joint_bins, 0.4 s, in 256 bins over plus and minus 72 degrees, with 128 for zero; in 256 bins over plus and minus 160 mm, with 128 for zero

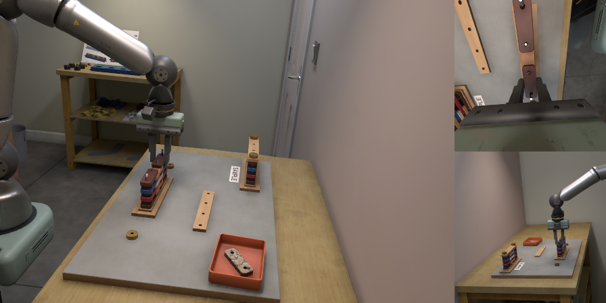R joints 48 5 -30 115 3 61 -78, 133 -389 105, 0 0 -100, 2 100 0, 25. Torso joints 404. Base. Camera -752 -579 501, 93 2 -38, 5 -99 8

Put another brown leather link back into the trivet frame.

128 128 128 128 128 128 128 86 128 128 128 128
